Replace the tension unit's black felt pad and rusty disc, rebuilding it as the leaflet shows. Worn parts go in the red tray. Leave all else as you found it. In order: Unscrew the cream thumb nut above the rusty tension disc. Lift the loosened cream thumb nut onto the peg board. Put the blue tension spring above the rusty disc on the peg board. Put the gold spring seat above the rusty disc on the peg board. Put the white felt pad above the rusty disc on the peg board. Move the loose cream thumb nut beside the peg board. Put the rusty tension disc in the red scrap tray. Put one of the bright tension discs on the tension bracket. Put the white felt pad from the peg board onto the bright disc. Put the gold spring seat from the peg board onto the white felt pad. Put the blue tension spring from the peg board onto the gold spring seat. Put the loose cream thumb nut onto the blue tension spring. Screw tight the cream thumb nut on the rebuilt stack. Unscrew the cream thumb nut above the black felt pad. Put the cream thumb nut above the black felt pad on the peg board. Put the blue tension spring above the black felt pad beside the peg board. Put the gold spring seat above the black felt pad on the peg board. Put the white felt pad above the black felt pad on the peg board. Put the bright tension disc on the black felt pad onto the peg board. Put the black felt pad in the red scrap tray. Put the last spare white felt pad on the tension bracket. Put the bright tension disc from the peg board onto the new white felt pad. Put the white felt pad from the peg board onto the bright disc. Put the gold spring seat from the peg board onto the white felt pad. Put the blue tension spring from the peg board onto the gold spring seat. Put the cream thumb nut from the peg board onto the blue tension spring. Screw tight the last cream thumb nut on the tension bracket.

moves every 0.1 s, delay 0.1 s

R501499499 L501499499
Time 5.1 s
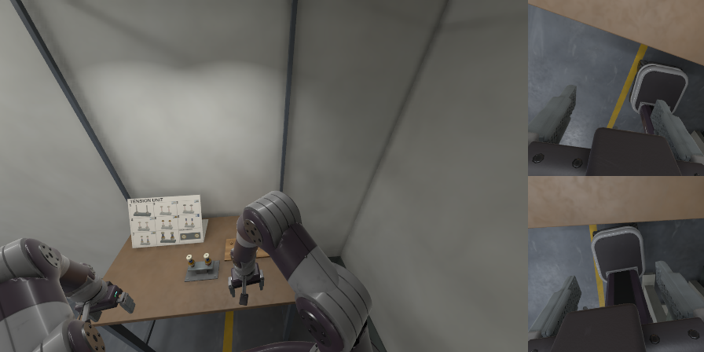C533 R483681329500600500597500523094e504561307 L372683310500600500597500523094e402568285

B503503500
B512511500
B523522499
B532532499
B538538499
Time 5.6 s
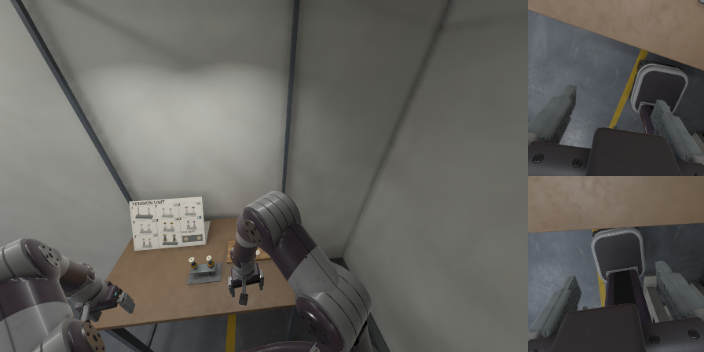C533 R482681330499600501597501523094e503561308 L371682311500600500597500523094e401568285

B540539499
R500500500 B538537499
L504497498 B532532500
B523523500
B512511500
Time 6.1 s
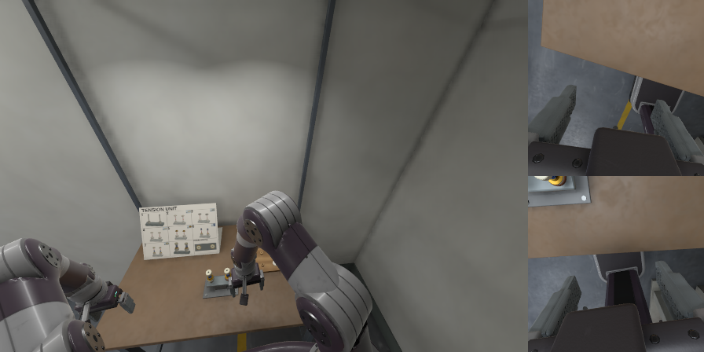C533 R485682328500600500597500523094e508561305 L373684310501600500597499523094e406568282

B508505500
B515506500
B529512500
B541517500
B549520500
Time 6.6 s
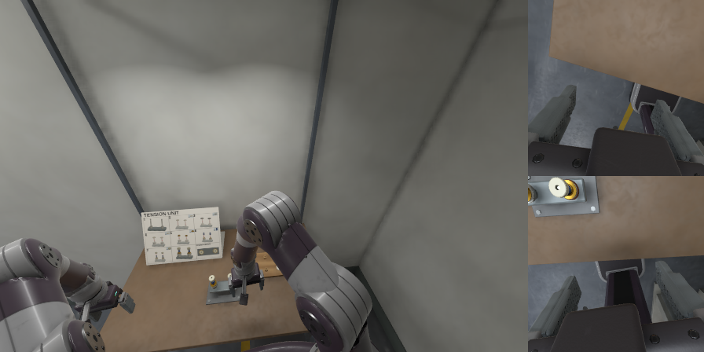C533 R482681331499600501597501523094e502561309 L371682312500600501597500523094e400568286

B553521499
B551521499
B545519500
B535514500
B522509500
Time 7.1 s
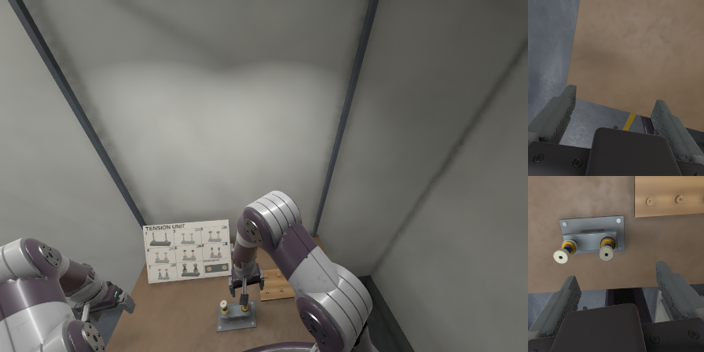C533 R484682328500600500597500523094e506561304 L373684309501600499597499523094e404568281

hold
hold
hold
hold
hold
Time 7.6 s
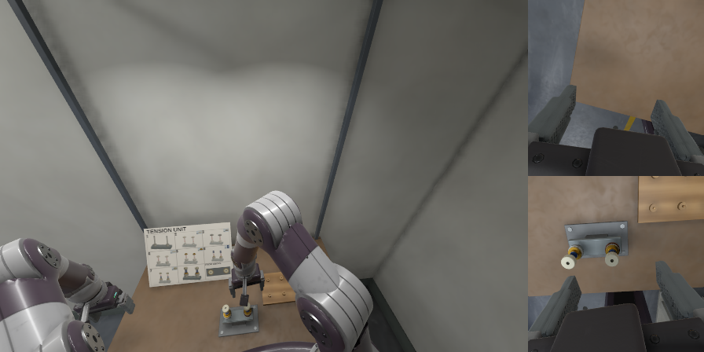C533 R483681329500600501597500523094e504561308 L372683310500600500597500523094e402568285

hold
hold
hold
hold
hold
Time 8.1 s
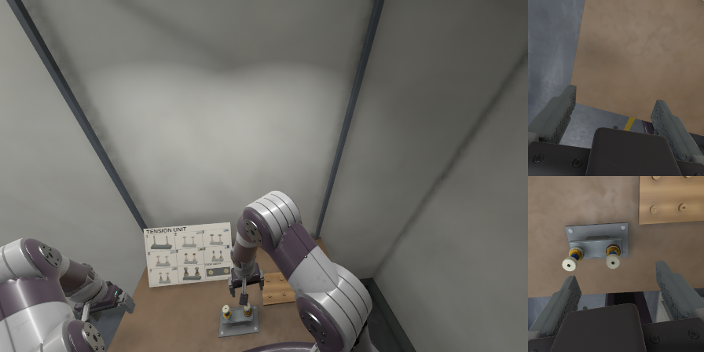C533 R483681329500600500597500523094e504561307 L372684310501600500597500523094e402568284

R501503498500513500500
R500508497500527500482
R500514495500539500500
R500518493500547500479
R501521492500551500500
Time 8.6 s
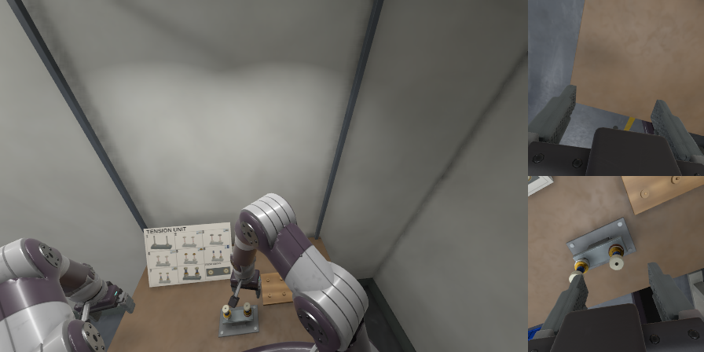C533 R483686327500600500598500480062e502564308 L372684310501600500597500523094e402568284

R500523491501552500482
R500521492501552500500
R500518493501551500500
R500513495500543501500
R501508496500533501500
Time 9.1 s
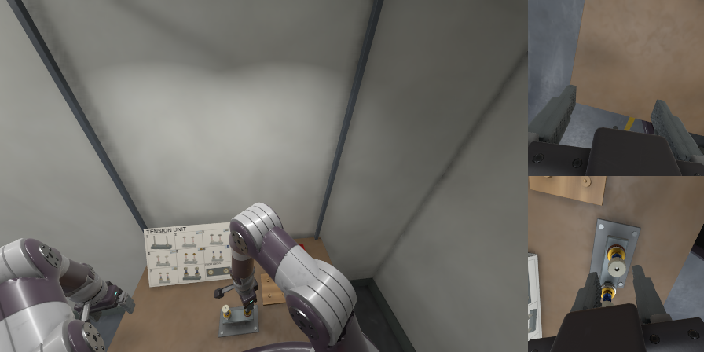C533 R482697324501600500541500409040e496572311 L372684310501600500597500523094e402568285

R502503497500519500500
hold
hold
hold
hold
hold
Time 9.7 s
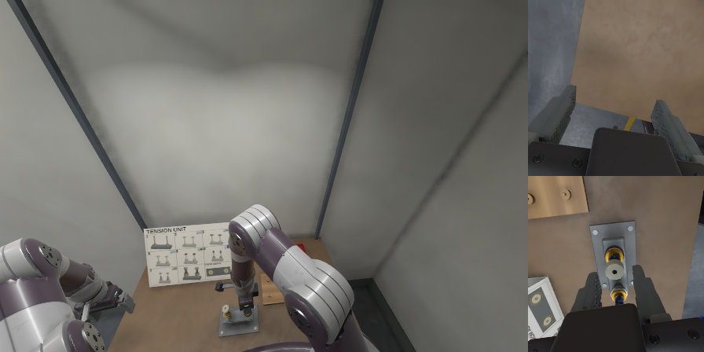C533 R482699323500600499519499402040e496574311 L372684310501600500597500523094e402568285

R502499499
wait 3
R501508500501501501500
R500516500
R500517500
R501513500
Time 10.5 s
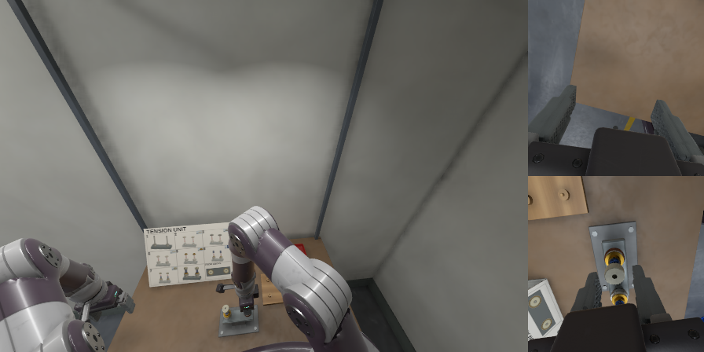C533 R482702323500600500518500402040e494577313 L372683311501600500597500523094e402568285

hold
R501501499
hold
R501500499500500500476
hold
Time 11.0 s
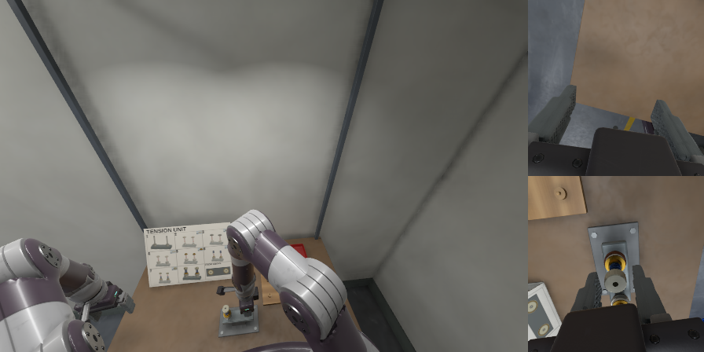C533 R482706323500600500518500402040e493581314 L372683310501600500597500523094e402568284

R501499500
hold
hold
hold
R502499499500492500500
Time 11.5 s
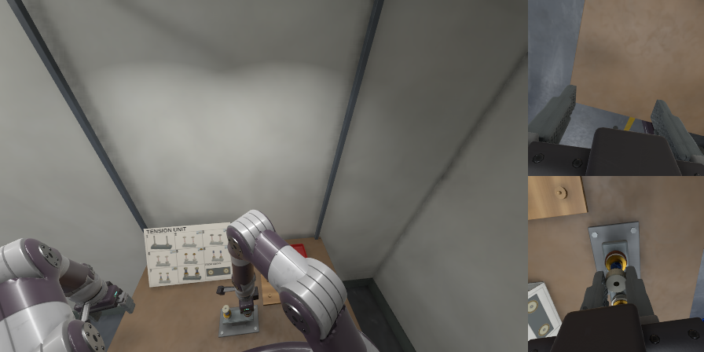C533 R482706324500600500518500402025e493581314 L372684310501600500597500523094e402568284

R502499499500482500500
R502499499500466500500
R502499499500452500500
R502499499500446500500
R502499498500445500500
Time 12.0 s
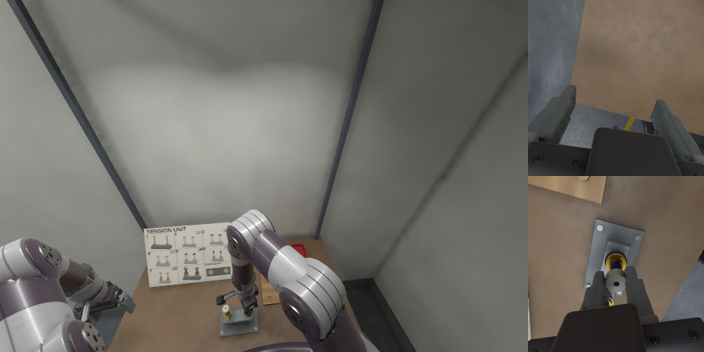C533 R482706324500600500561500420025e493581314 L372684310501600500597500523094e402568284

R502499498500445500500e499500501
R502499498500445500500e500500500
R502499498500445500500e501501500
R502499498500445500500
R502499498500445500500e501501500 Le499501500
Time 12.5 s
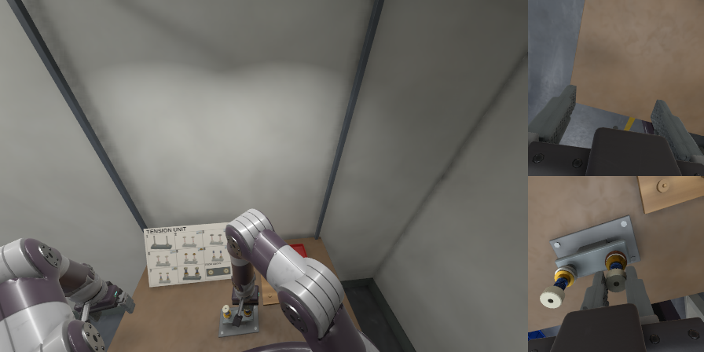C533 R482706323500600501600500510025e493580314 L372683310501600500597500523094e402568284

R502499498499445500500
R502499498499444500500e501501500 Le498501501
R502499498499444500500
R502499498500445500500
R502499499500445500500
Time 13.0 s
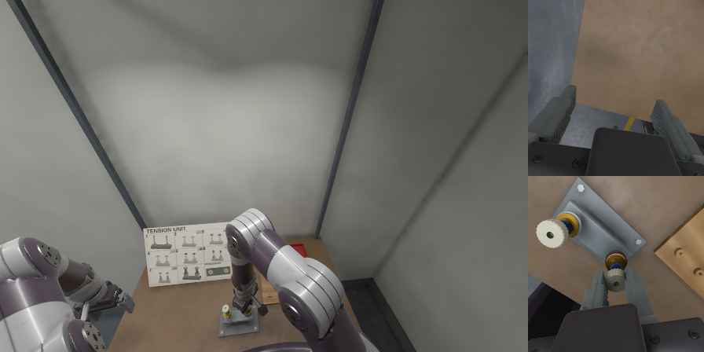C533 R482705324499600501543500590025e493580314 L372683310501600500597500523094e402567284

R502499499500445500500e501501500 Le498501501
R502499499500445500500
R502499499500445500500e501501499 Le498501501
R502499499500445500500
R502499499500445500500e501501499 Le498501501
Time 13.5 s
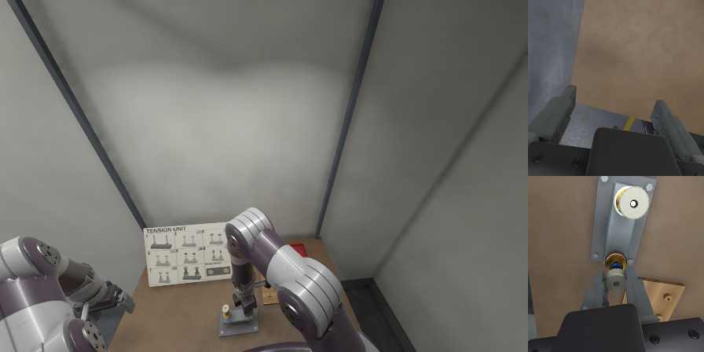C533 R482705324499600501446499584025e493580314 L372683310501600500597499523094e402567285

R502499499500445500500
R502500499500445500500e501501499 Le498501501
R502500499500445500500
R502500499500445500500e501501500 Le498501501
R502500499499448499500
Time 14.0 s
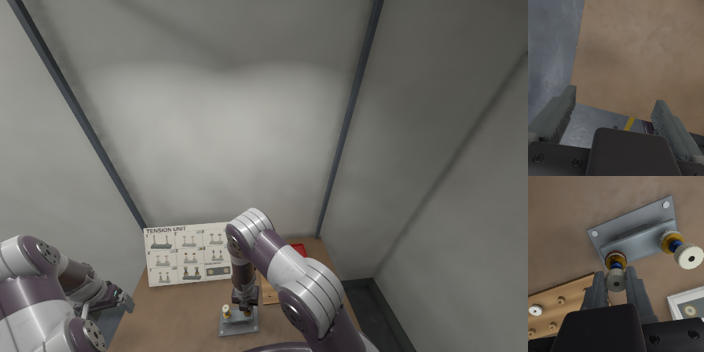C533 R482705324499600501400499498025e493579314 L372683310501600500597499523094e402567285

R502500499499467499500
R502500499500488500500
hold
hold
R502499499500499500515
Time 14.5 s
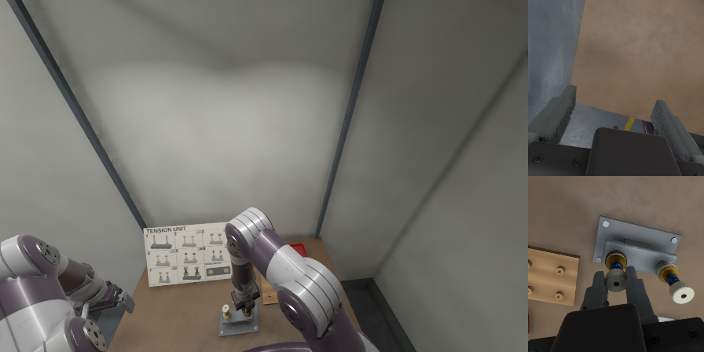C533 R482705324500600501413500450025e493579314 L372683310501600500597500523094e402567285

R502499499500501500508
R502499499500520500500
R501499499500542500500
R500499500500554500500
R501499500500556500500
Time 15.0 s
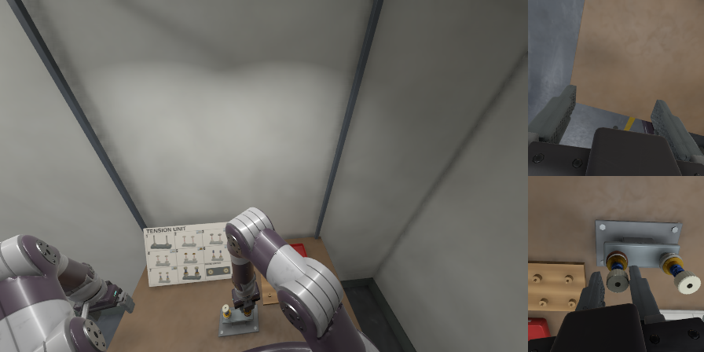C533 R482705323500600500403500477033e492579315 L372683310500600500597500523094e401567285

R501499499500555500500
R501500499500555500500e499500500
R501500499500555500500
R501499499500555500500e500500498 Le499501500
R501499499500556499500
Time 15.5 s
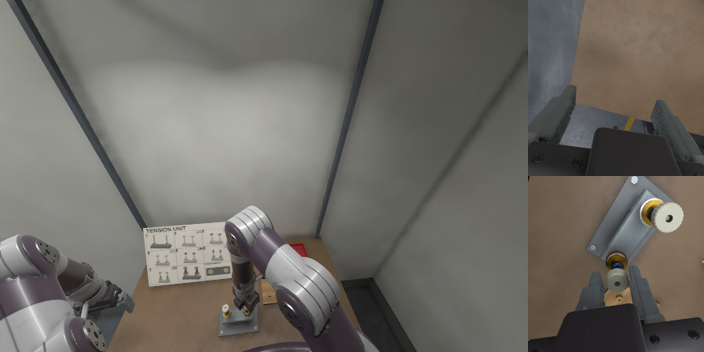C533 R482704323499600500430499571033e492579315 L372682310501600500597499523094e402566285

R501500499500556499500e500501499 Le498501501
R501500500500555500500
R501499500501555500500
R502499499500556500500
R501499499500556500500
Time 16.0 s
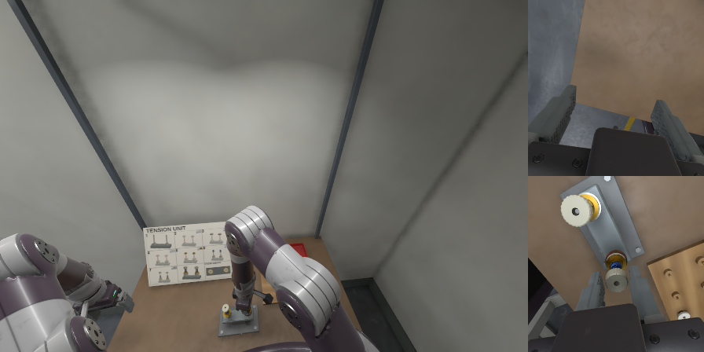C533 R482704324499600500525500597033e492578315 L372682310501600500597500523094e401566285

R501499500500555500500
R501499500500555500500
R501499499500555500500
R501499499500555500500e499500501
R501499500500555500500e499500501
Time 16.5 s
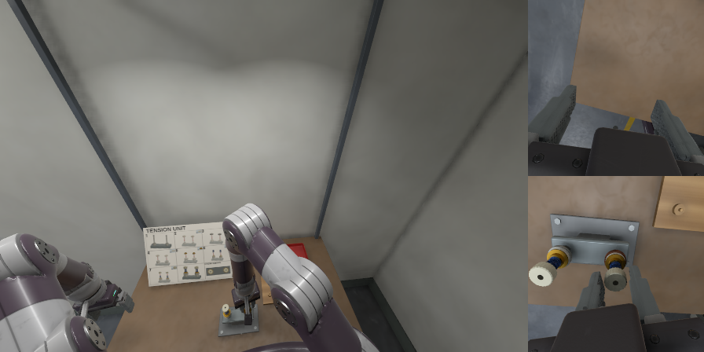C533 R482704323499600500596501528033e491578316 L372682310501600500597500523094e401566285

R501500499500555500500e499501501
R501500499500555500500e500501501
R501499499500554500500e501501500
R501499500500554500500
R501499499500555500500
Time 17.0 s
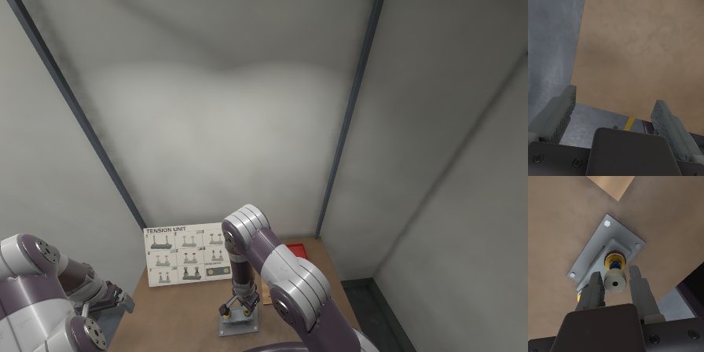C533 R482705323499600500573501432033e490579317 L372683310501600500597500523094e401567285

R502499499500555500500
R501499499500555500500
R501500500501555500500
R502500499501551500483
R502499499500534500500
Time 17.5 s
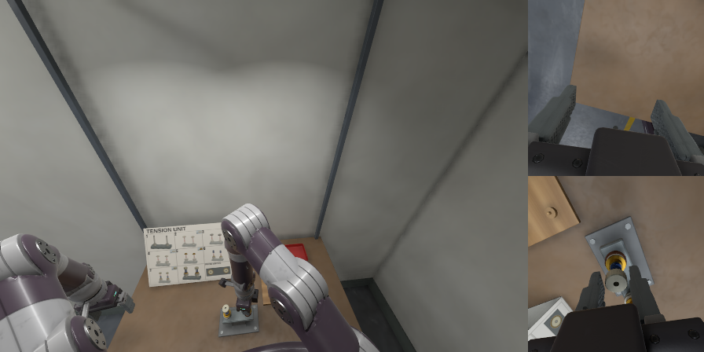C533 R482705324499600500479500402033e490579317 L372683310501600500597500523094e401567285

R502499499500511500500
R501499499500481500500
R501499499500457501500
R501499499500446501500
R501499499500444501500
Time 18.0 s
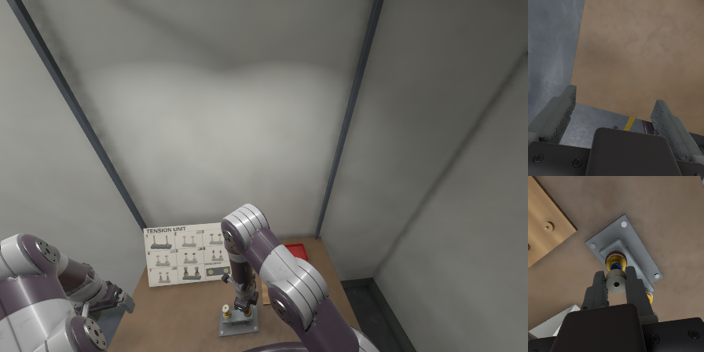C533 R482705324499600500480500402024e490579317 L372683310500600500597500523094e401566285

R501499499500444500500
R501499498500445500500
R501499498500445500500
R501499498499445500500
R501499498499445500500
